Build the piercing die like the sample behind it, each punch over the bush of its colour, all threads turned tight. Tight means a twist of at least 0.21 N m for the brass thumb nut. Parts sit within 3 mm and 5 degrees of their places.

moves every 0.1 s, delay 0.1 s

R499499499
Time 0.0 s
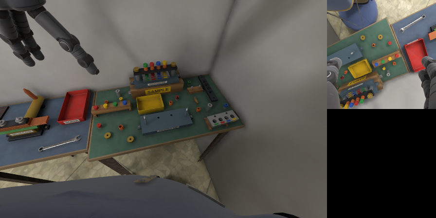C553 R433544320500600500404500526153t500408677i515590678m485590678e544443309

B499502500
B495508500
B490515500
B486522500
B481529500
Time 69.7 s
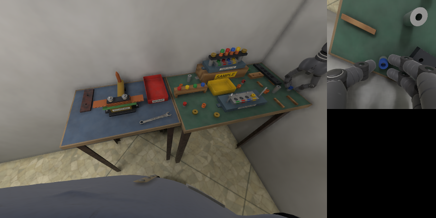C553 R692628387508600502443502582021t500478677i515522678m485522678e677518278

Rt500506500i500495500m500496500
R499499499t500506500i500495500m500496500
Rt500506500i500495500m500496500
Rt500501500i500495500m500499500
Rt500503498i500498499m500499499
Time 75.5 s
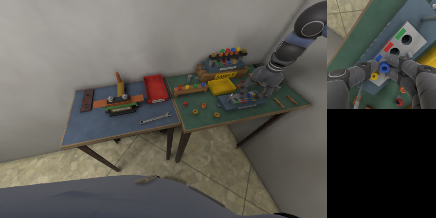C553 R614621363504600508424498565019t500481677i515520677m485523678e673500275

Rm500498500
hold
Rm500499500
hold
R499493499
R499488500
R498485501496500502500e496494503
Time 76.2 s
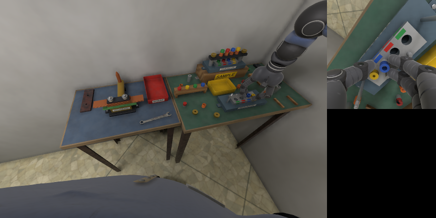C553 R614620362504600508424498565024t500476677i515523678m485523678e673499274

R496485504492501504500e491492511
R489488513494505503500e488494519
R483494519498508501500e487498523
R487500513499506500500
R495504503
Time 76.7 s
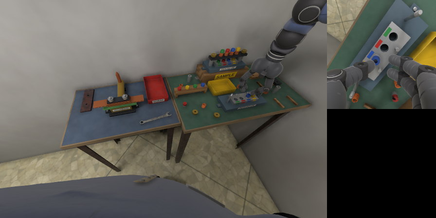C553 R610615368500600501429500570024t500476677i515523678m485523678e668496281

R500508498
R501513497
R501517497
R501520497
R500517498t500498502
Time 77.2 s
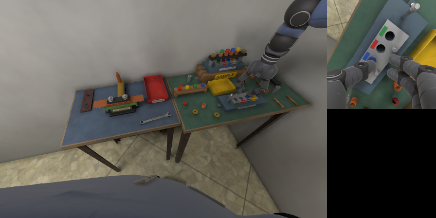C553 R610619368501600500430501571023t500478675i515523678m485523678e668498284

R499512499t500496503
R498502500t500494504e504503495
R497491501t500493505e503497492
R497482501t500493504e503494491
R497477500t500498501e502493492
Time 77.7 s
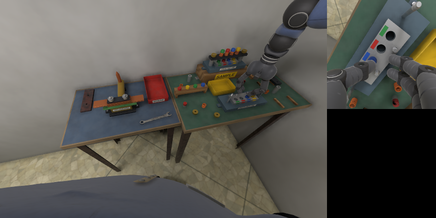C553 R610618368501600499430501571024t500476677i515523678m485523678e667497284

R497484499t500502499e501496495
Re501500498
Rt500502499
R499499500
R499500500
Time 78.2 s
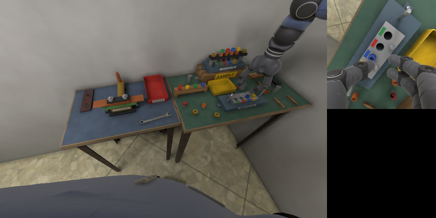C553 R609613368500600500430500571025t500475677i515523678m485523678e667494282

R497507500
R496514501
R498513501
R499507500
R499503499
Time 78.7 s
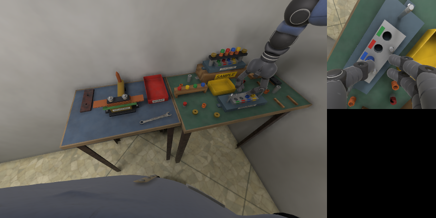C553 R609618369500600500430500571025t500476677i515523678m485523678e667497284

R499503498
R500510498
R500517498e504510502
R500517498e504509501
R499514499t500496503
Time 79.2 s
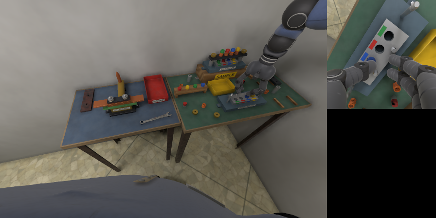C553 R610620369501600500430501571021t500480674i515523678m485523678e667498286

R498503500t500494504
R497491501t500493505
R498482500t500493504
R498477499t500498501
R497484499t500502499e501494494
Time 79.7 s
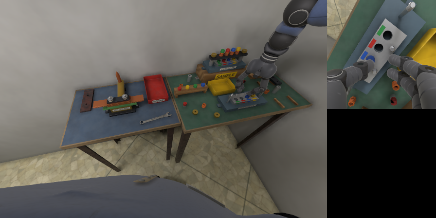C554 R609616369501600499430501571026t500474678i515523678m485523678e667497284

R497494499e500497498
Rt500502499
Rt500501499
hold
hold
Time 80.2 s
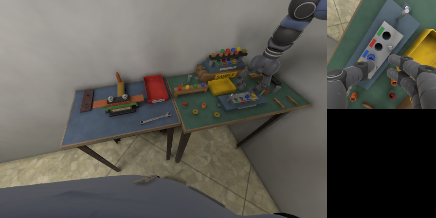C553 R609613369500600500430500571024t500476677i515523678m485523678e667494282

R498492499t500497500i500502500m500502500
R495485499500498500500
R483481497500495500500t500498500i500502500m500502500
R471481495500493500500
R459486494500490500500e486488513
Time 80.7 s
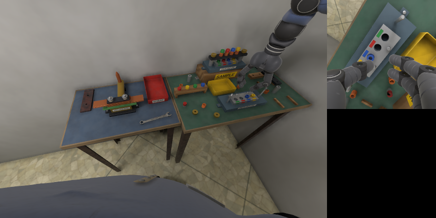C553 R605608368500600500427500569029t500473677i515524678m485524678e665492282

R452493493500487500500e483489518
R450499492500485500500e482493521
R451502492500485500500e481496523
R451505492500484501500e480497524
R451507492499483501500
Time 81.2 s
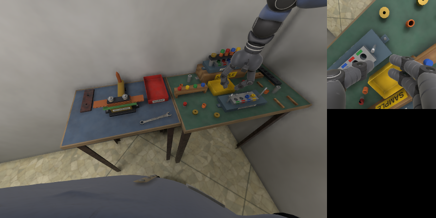C553 R581605365501600501413501549029t500474677i515525678m485525678e655486293

R451508492499483501500
R451510492500483501500e475501527
R451511492500483501500
R452512492500484500500
R453514493500486500500e471505529
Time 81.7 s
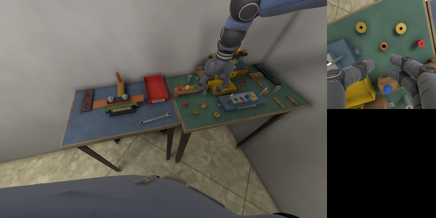C553 R554611360500600500402500518029t500474677i515525678m485525678e640484309

R454515493500487501500e471506527
R459516493500489501500e474509525
R466517494500492501500e479511522
R478515496500495501500
R489512498501497500500
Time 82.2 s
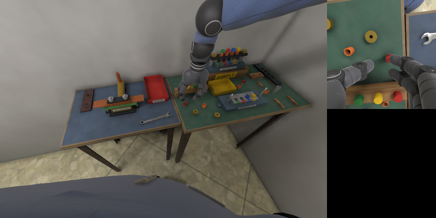C553 R531620357500600500400500495029t500474677i515525678m485525678e623487324

R496506498
hold
R499499500
R499499500
R499500500t500504500i500495500m500495500
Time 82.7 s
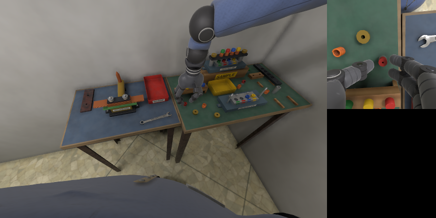C553 R529624357500600500400500492029t500474677i515525678m485525678e621489327

R499507500t500505500i500494500
R500513500t500505500i500494500m500495500
R500512500t500505500i500494500m500495500
R499508499t500505500i500494500m500495500
R499503499500500500500t500505500i500494500m500495500
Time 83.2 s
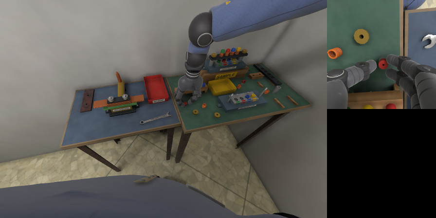C553 R529628357500600500400500492017t500479677i515518678m485519678e621492328

R499500499t500505500i500494500m500494500
Rt500500499i500499500m500494500
Rt500503499i500497499m500498499
Rt500506498i500496498m500497498
Rt500507498i500496498
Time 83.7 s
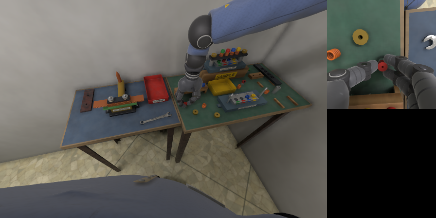C553 R529629357500600500400500492010t500482677i515513679m485514679e621493329

Rt500507498i500495498m500496498
Rm500495498
hold
R499498500
R499493500
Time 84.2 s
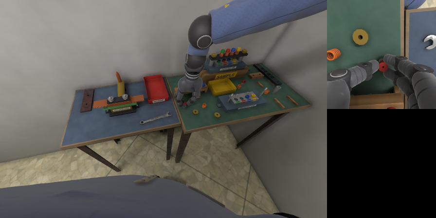C553 R529629357500600500400500492008t500484677i515513678m485514678e621493329

R500485500500499500500
R507476500500496500500e509485486
R515470500500494500500t500506497m500495498e515480479
R525468501500491500500t500507497i500494498m500494498e522481474
R533470502499488500500t500508497e528484470
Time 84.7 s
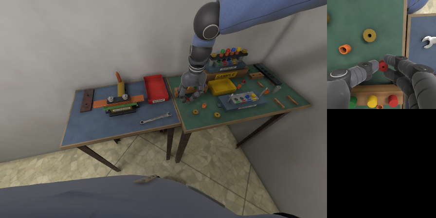C554 R533620357500600500401500487008t500484677i515513678m485514678e625486323

R539474503499486500500i500493497e530487468
R541478503500485500500e529490468
R542481503500485499500e528493469
R543483503500484499500e526495470
R544485503500483499500e526497470
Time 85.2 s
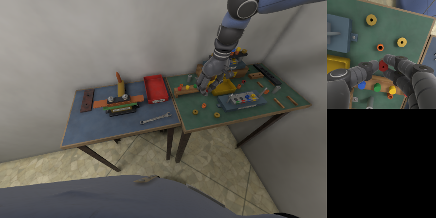C553 R554607359499600500408500461007t500484676i515513678m485514678e640479305

R544488503500483499500e524498471
R545491503500483499500e522500472
R546494503500483499500e521502474
R546497504500484499500e521505476
R545502504500485500500e520507479
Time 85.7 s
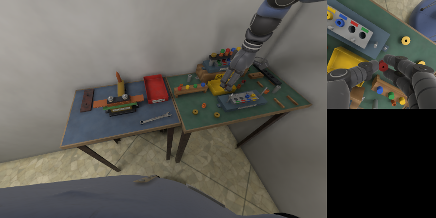C553 R580601361500600500425500433007t500484676i515513678m485514678e653478288

R544509503500486499500e518510483
R541515503500487499500
R530523502500489499500e520528495
R519527501501492499500e519533501
R509523500501495499500
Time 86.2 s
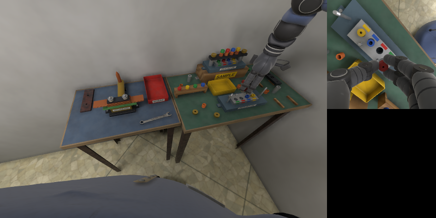C553 R603609363499600499445499416007t500484676i515513678m485514678e664486280

R502515499
R498506499500499499500
R498501499
hold
hold
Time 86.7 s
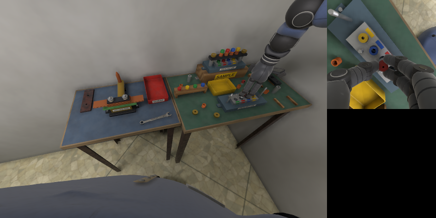C553 R606617363500600500449500414007t500484676i515513678m485514678e666493281

R499501499
R499503499500500501500
R499503499
R500503499
R499503499
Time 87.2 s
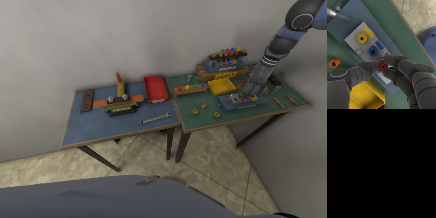C553 R606618363499600500449499414007t500484676i515513678m485514678e667494281

R499503499
R499503499
R499503499
R499502499
hold
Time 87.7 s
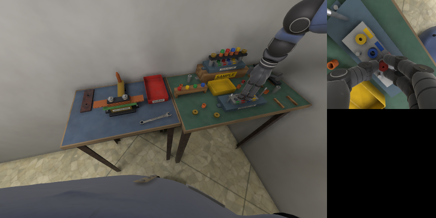C553 R606621363499600500449499414007t500484676i515513678m485514678e667495282

hold
hold
R498497500500487500500
R498496500500473500500
R498496500500469500500e502508502
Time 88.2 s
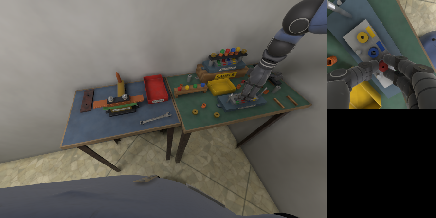C553 R606621363499600499462499407007t500484676i515513678m485514678e667495282

R497497500500471500500e503510502
R498499500500482500500
R499500499
R499500499t500505498i500496499m500496499
Rt500506497i500495498m500495498
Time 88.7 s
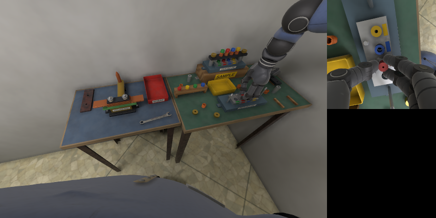C553 R605621363499600499495499400007t500484676i515513678m485514678e667497283

Rt500507497
Rt500508497i500494498m500494498
R499500499t500506498i500495498m500496498
Rt500502500i500498500m500499500
Rt500499500i500501500m500501500
Rt500498500i500502500m500502500
Rt500497500i500504500m500504500
Rt500496500i500505500m500505500
Rt500493500i500509500m500507500
Rt500496500i500506500
